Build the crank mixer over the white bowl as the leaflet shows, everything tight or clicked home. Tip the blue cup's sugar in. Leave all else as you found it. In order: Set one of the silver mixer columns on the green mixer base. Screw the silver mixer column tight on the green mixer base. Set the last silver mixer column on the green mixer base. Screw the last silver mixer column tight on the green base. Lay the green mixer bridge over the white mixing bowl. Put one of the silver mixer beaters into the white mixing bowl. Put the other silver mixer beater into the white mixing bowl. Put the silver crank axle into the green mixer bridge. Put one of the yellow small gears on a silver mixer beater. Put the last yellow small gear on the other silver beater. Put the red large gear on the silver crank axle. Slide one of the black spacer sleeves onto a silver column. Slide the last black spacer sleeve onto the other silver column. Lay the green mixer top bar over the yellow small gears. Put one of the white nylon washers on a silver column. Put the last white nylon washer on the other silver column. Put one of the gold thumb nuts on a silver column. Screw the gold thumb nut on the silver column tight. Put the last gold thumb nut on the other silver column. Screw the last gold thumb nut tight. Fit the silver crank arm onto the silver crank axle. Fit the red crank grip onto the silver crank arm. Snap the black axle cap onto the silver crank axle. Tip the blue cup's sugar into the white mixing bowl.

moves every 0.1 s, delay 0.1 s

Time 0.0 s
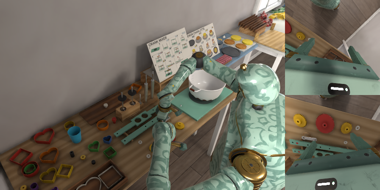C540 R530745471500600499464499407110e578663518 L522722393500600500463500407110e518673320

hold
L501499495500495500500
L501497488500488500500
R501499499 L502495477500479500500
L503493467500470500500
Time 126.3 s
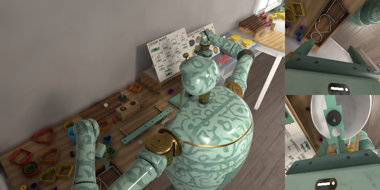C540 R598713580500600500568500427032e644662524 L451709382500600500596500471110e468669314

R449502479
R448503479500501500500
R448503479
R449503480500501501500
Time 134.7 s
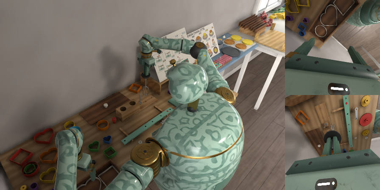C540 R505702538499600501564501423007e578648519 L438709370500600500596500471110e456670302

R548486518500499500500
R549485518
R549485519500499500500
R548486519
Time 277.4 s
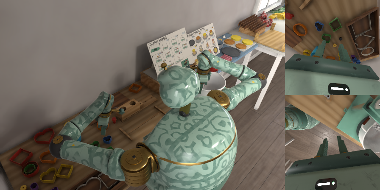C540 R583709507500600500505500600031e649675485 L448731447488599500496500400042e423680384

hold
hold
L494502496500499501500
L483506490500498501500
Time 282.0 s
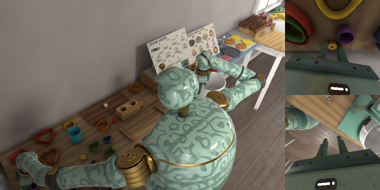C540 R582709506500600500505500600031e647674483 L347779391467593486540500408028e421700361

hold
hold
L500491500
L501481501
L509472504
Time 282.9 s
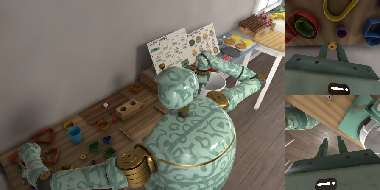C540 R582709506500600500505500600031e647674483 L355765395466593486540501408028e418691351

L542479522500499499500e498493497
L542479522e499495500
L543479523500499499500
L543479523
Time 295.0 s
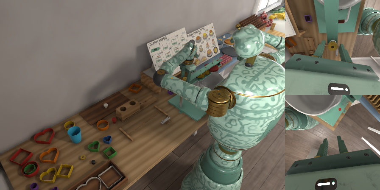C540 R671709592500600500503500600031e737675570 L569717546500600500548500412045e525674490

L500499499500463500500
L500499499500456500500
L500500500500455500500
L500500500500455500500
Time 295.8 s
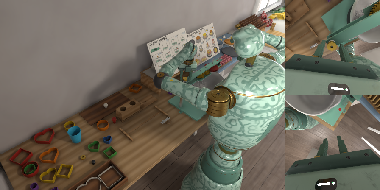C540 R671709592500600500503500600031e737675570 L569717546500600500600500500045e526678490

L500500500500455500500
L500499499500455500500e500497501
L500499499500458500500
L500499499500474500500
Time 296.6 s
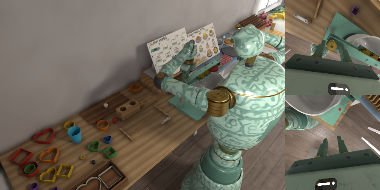C540 R671709592500600500503500600031e737675570 L569717546500600500552500586045e526679490

L500499500500500500470
hold
hold
hold
L501499501500524500500
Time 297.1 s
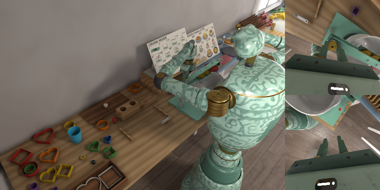C540 R671709592500600500503500600031e737675570 L569717546500600500552500586027e526679490

L501499501500547500500
L501499501500554500500
L501499501500555500500
L501499501501555500500
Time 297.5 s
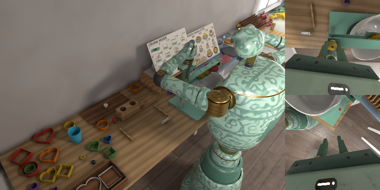C540 R671709592500600500503500600031e737675570 L569717546500600500584500555027e525674490

L501499501501554500500
L501499501500555500500e500489499
L501499501500555500500
L501499501500555500500
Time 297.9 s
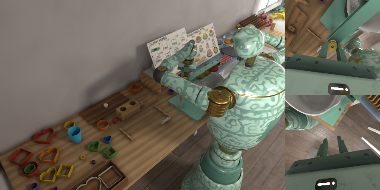C540 R671709592500600500503500600031e737675570 L569717546500600499594500465027e525668489

L501499501500555500500
L501499501500554499500
L501499501500554499500
L501499500500555500500e501491499
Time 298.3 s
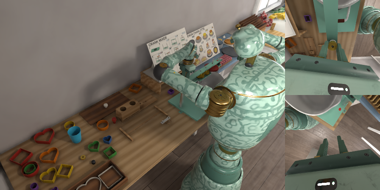C540 R671709592500600500503500600031e737675570 L569717546500600500537500407027e525662489

L501499500500555500500
L501499501500555499500
L501499501500554500500
L501499500500554500500e501493499
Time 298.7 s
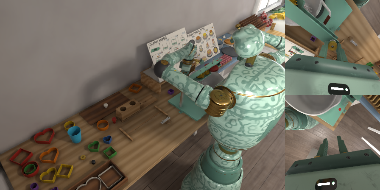C540 R671709592500600500503500600031e737675570 L569717546500600500456500410027e526658488

L501499500500554500500
L501499501500554500500
L501499500500550500500
L501499500500531500500
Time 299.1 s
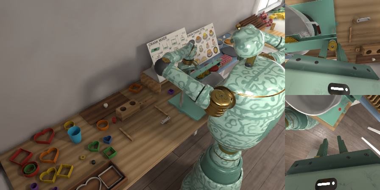C540 R671709592500600500503500600031e737675570 L569717546500600500408500462027e527655488

L501499501500511500500
hold
L501499500500500500500
L501499500500500500517
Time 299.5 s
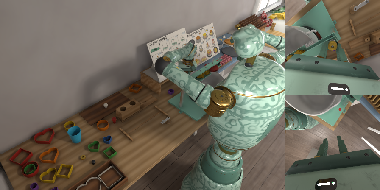C540 R671709592500600500503500600031e737675570 L569717546500600500400500499027e527653488

hold
hold
hold
hold
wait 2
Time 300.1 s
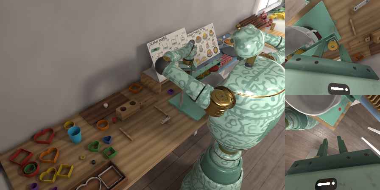C540 R671709592500600500503500600031e737675570 L569717546500600500400500500044e527653488

hold
L500500500500496500500
L500500500500478500500
L500501500500458500500
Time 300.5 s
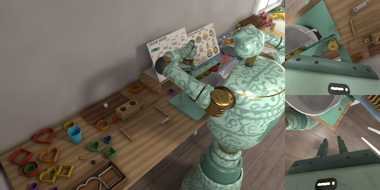C540 R671709592500600500503500600031e737675570 L569717546500600500400500492044e527653488

L500501499500450500500e498510501
L500500499500449500500
L500499500500449500500
L500500500500449500500
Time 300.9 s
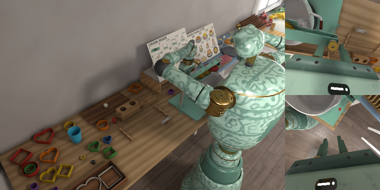C540 R671709592500600500503500600031e737674570 L569717546500600500433500426044e526657488

L500500500500449500500
L500500499500448500500e498512501
L500499499501449501500
L500500499501449501500
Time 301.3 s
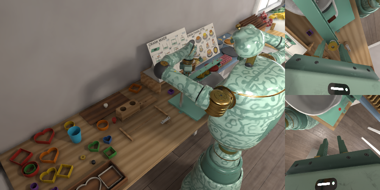C540 R671710592500600500503500600031e737675570 L569717546500600500505500400044e526661489

L501500500500449500500
L501500500500448500500
L500500500500449500500e500513502
L500500500500449500500
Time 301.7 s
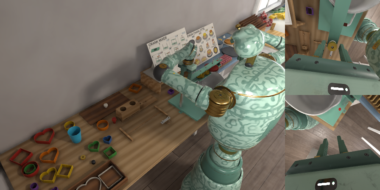C540 R671709592500600500503500600031e737675570 L569717546500600500568500427044e525665489

L500500499500448500500
L500499499500449500500
L500499500500449501500
L500500500500449501500e502515503
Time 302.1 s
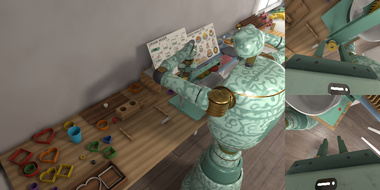C540 R671709592500600500503500600031e737675570 L569717546501600500600499506044e525670489

L501500500500449500500
L500500499500449500500
L500500499500449501500
L500500499500449501500
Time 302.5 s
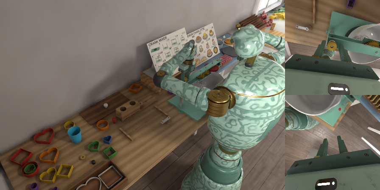C540 R671709592500600500503500600031e737675570 L569717546500600500566500575044e525676490

L500500500500448500500e501506500
L500500500500449500500e500500500
L500499499500449500500e500498500
L500499499500448500500
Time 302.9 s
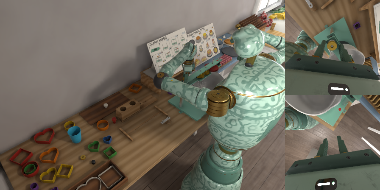C540 R671709592500600500503500600031e737675570 L569717546500600500503500600044e526679490

L500500500500448500500e501501501
L500500500500449500500e500496501
L500499500500449500500
L500499499500453500460
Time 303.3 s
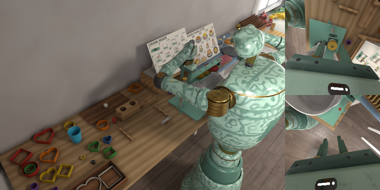C540 R671710592500600500503500600031e737675570 L569717546500600500424500565044e526679490

L500500499500471500460
L501500500500490500471
hold
L501500500500504500500
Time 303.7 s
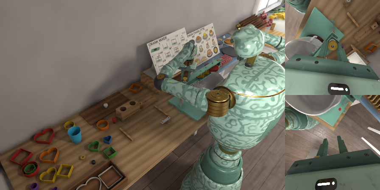C540 R671709592500600500503500600031e737675570 L569717546500600500406500533029e527681491

L501500500500523500500
L501500499500542500500
L500500500500550500500
L500500500500551500500
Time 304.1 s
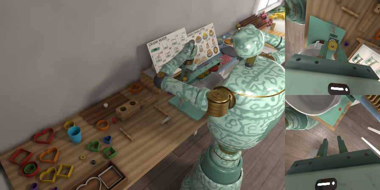C540 R671709592500600500503500600031e737675570 L569717546500600500429500570029e526679490

L500500500500551500500
L500500500500552500500
L500500500500552500500
L500500500500551500500
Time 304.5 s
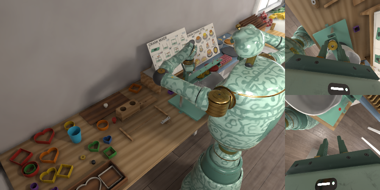C540 R671709592500600500503500600031e737675570 L569717546500600500500500600029e525672490

L500500501500551500500e500491499
L500500501500551500500
L500500501500551500500
L500500501500552500500
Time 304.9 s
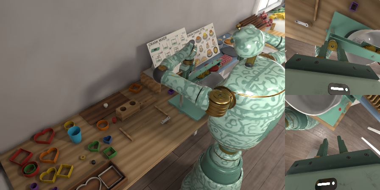C540 R671709592500600500503500600031e737675570 L569717546500600500563500578029e525667489

L500500501500551500500
L500500502501551500500
L501500502501552500500
L501500502500552500500
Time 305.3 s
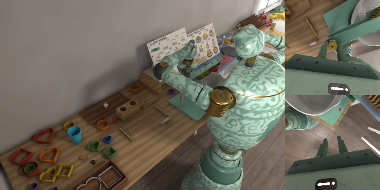C540 R671709592500600500503500600031e737675570 L569717546500600500600500500029e525662488

L501500502500552500500e501495500
L501500502501551500500
L502500502501551499500
L502500501500552499500
